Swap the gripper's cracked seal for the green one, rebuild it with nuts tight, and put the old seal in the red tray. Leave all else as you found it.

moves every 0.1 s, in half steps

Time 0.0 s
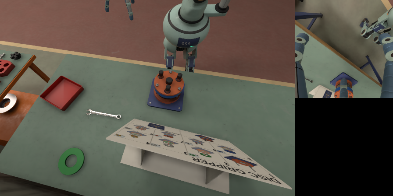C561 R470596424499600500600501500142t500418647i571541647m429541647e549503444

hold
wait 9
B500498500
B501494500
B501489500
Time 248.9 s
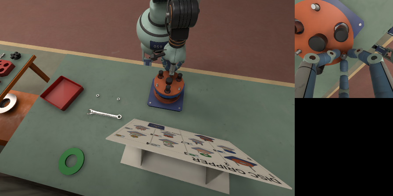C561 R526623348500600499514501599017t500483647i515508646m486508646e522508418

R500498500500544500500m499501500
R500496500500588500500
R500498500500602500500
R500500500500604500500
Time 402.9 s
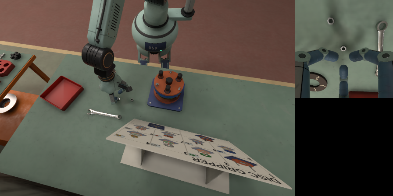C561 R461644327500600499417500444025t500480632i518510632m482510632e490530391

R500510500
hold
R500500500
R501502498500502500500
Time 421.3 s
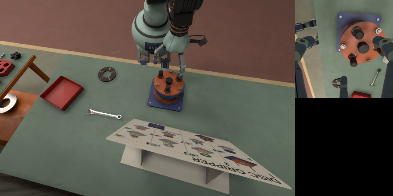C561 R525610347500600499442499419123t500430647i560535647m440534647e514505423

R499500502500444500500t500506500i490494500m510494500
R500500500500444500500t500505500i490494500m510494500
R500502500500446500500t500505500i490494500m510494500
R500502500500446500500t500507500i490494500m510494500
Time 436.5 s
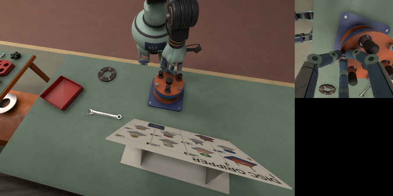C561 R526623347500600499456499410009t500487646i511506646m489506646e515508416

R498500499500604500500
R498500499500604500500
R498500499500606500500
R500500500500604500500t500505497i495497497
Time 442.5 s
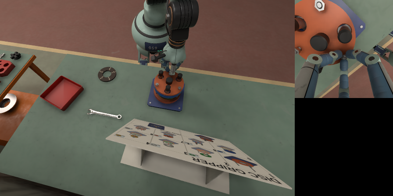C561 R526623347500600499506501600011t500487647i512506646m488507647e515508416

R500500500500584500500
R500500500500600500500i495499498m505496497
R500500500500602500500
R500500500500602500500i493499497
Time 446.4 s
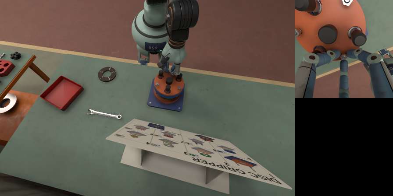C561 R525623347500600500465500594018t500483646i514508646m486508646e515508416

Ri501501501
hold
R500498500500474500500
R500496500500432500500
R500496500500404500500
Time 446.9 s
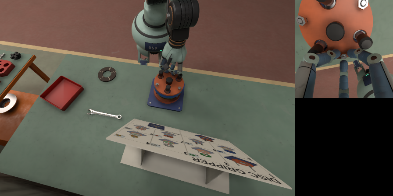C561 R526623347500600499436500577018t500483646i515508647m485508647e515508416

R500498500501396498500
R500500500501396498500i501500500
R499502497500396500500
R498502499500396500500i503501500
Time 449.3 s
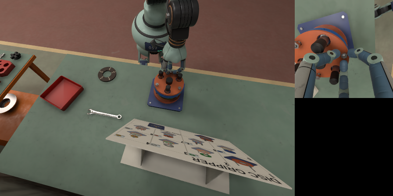C561 R526623347500600499578500563019t500483646i515508647m485509647e515508417

R498500499500396500500t500499501m500501500
R497500501500396500500
R500500500500396500500
R500502500500422500500m500499500
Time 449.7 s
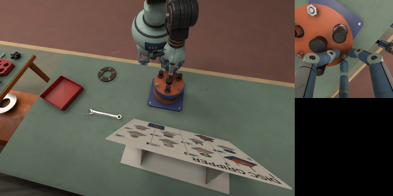C561 R526623347500600499513501599020t500482647i515508647m485509647e515508416

R500504500500464500500t500502500i499500500m501499500
Rt500506500i495498500m504497500
hold
Rt500506500i495497500m504497500
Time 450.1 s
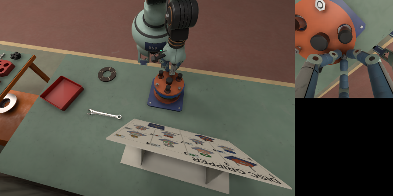C561 R525623347500600499504501600013t500486647i512507647m487508647e515508416

Rt500501500i495497500m500500499
Rt500504497i496497497m505497497
Rt500506496i493496495m508495495
R500502500500528500500m507496497
R500502500500570500500t500504498i496498498m504497498
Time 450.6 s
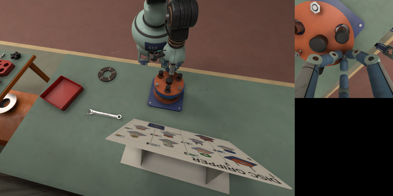C561 R525623347500600499520501598010t500488646i511506646m488507646e515508416

R500500500500596500500i496499498
R500500500500602500500i495499498m504496498
R500502500499604502500t500505498i494499497m505496497
R500502500500604500500i493498497m506495497
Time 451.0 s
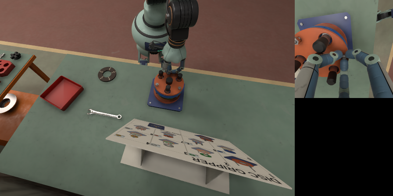C561 R525623347500600499583501556010t500488646i511506646m488507646e515508416

R501500498500604500500
R501500498500604500500m505495497
R501502498500604500500
R500502500500604500500
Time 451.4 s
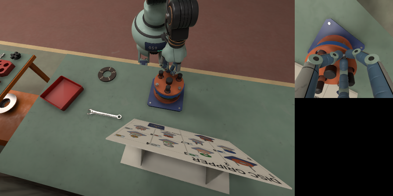C561 R525623347500600499600500491008t500489646i512506646m490506645e515508416

R501502498500604500500
R501502498500604500500i492499496m503498499
R500502500500606500500
R500502500500604500500
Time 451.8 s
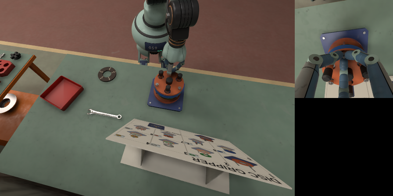C561 R526623347500600499556499417005t500490646i508506644m491505645e515508417

R500504500500604500500i495498498
R501504498500604500500
R501504498500604500500i497498499
R498504499500602500500
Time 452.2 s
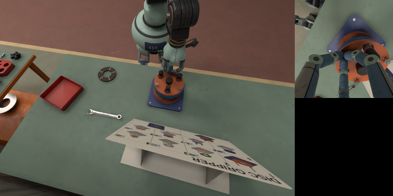C561 R526623347500600499482499402004t500490646i508505644m491505645e515508416

R498504499500604500500
R500504500500606500500
R500504500500606500500
R498504499500604500500
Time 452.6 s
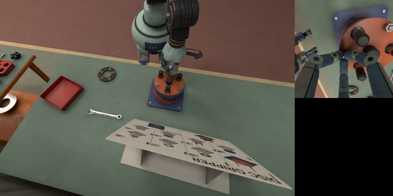C561 R526623347500600499418500443004t500490646i508505644m491505645e515508416

R498504499500604500500
R500504500500604500500i498499499m501499499
R500504500500604500500
R498504499500604500500
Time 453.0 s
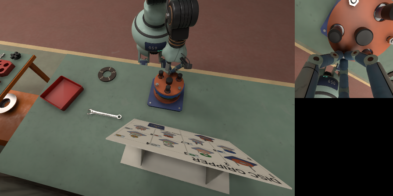C561 R526623347500600499402501518004t500490646i508505644m491505645e515508416

R498504499500606500500
R500504500499604502500
R500504500499604502500
R498504499500602500500t500504498i499498500m501498500
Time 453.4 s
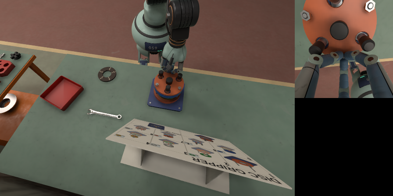C561 R526623347500600499443501582004t500490646i508505644m491505644e515508417

R498504499500578500500t500502499i499499500m500499500
R500504500502534501500t500499500i501500500m499500500
Rt500497500i502501500m498501500
R500504500500500500500t500496500i504502500m496502500
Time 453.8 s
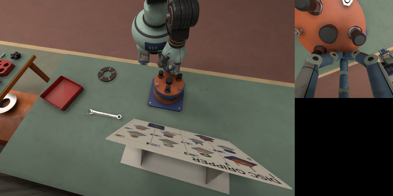C561 R526623347500600499465501594005t500489645i508505644m491506644e515508416

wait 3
Rm501499500
Rt500498501i501501501m499500501
Rt500497501i502501502m498501502
Ri503501502
Ri502501501
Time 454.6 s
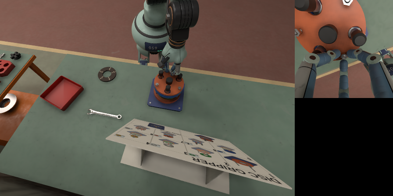C561 R526623347500600499465501594017t500483646i514508646m486508646e515508416

Rm499501500
R500498500500474500500i501501500m499501500
R500498500500430500500
R500498500500404500500
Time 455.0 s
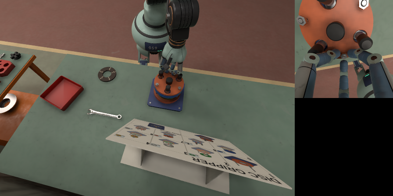C561 R526623347500600499436501577018t500483647i515509647m485509646e515508416

R500498500500396500500
R498500499500396500500
R499500497500396500500i503499501
R498500499503396499500
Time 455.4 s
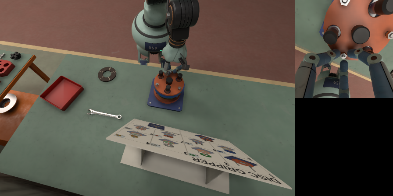C561 R526623347500600499400500509018t500483647i515508647m485509646e515508417

R500500500503396499500
R500502500500396500500
R500500500500396500500
R500500500500396500500
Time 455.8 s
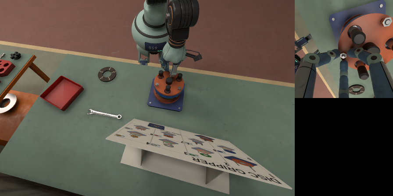C561 R525623347500600499422499437019t500483647i515508647m485509646e515508416

R500500500500394500500
R500500500500394500500
R500500500500396500500
R502502501500396500500i503499500
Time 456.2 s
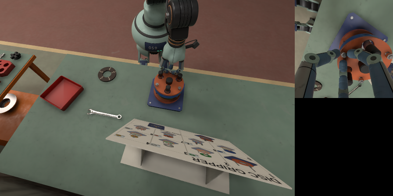C561 R525623348500600499480499402017t500483647i514508646m485507646e515507417

R503502499502394501500
R501500496502396501500m499503501
R499500497501396498500
R499500502501396498500
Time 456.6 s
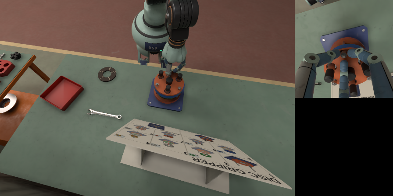C561 R525623347500600499564499423019t500483647i515508646m485509647e515508416

R499500502500396500500
R500500500499396502500
R501500498500396500500
R500500500500396500500
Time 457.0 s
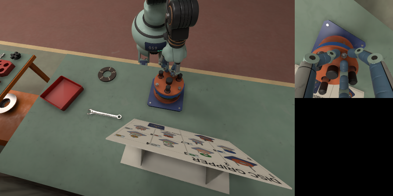C561 R526623347500600499599500490019t500483647i516508646m485509647e515508416

R500500500500396500500
R502500501500394500500m500501500
R503500499500396500500
R500502500500394500500
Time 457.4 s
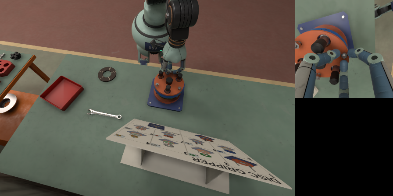C561 R526623347500600499578500563019t500483647i516508646m485509646e515508417

R500500500500396500500
R500500500500396500500
R500500500500396500500
R500502500500422500500
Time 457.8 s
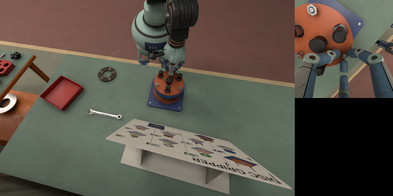C561 R526623347500600499513501599019t500483647i516508646m485509647e515508416

R500502500500466500500t500501500i499500500m501499500
R500502500t500505500i496498500m504498500
R500502500
Rt500505500i496498500m504497500
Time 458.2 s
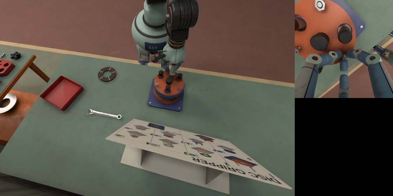C561 R526623347500600499505501600012t500487647i513507647m487507647e515508416

Rt500505500i496498500m500499500
Rt500501499i499499499m502499499
Rt500504498i495497497m506497497
Rt500505497i494497496m508496496
Rt500503498i496498498m505497497
R500500500500526500500
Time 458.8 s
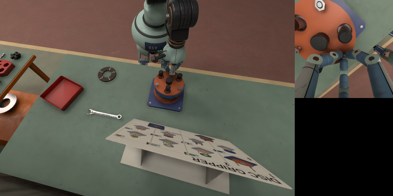C561 R526623347500600499507501600009t500488646i511506646m489507646e515508416

R500500500499568502500i497499499m504498498
R500502500499596502500
R500502500500604500500t500503499i496499498m504498498
R500502500500606500500i496499498m503497498
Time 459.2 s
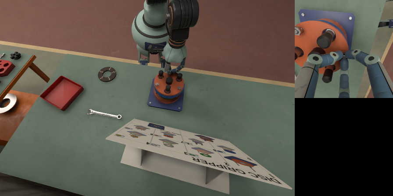C561 R526623347500600499570501571007t500490645i510505645m491507645e515508416

R500502500500606500500t500503499i495499498m503496498
R500502500500604500500
R500502500500604500500m502497499
R500502500500604500500
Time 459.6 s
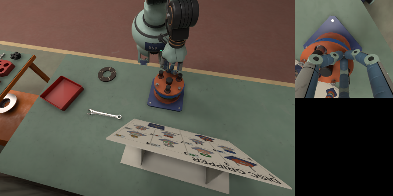C561 R526623347500600499600500501005t500490645i509505645m491505645e515508416

R500502500500604500500
R500504500500604500500
R500504500500604500500
R500504500500604500500i497499499m503498499
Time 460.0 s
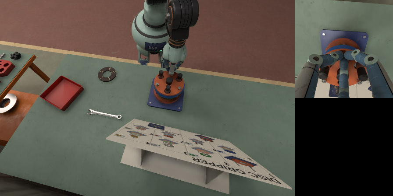C561 R526623347500600499572499430004t500490645i509505645m492505645e515508416

R500504500500604500500
R501504498500604500500
R501504498500604500500
R500504500500604500500
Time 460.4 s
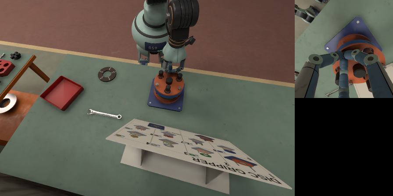C561 R526623347500600499502499400004t500490646i509504645m492504645e515508416

R500504500500604500500
R500504500500604500500
R501504498500604500500
R501504498500606500500
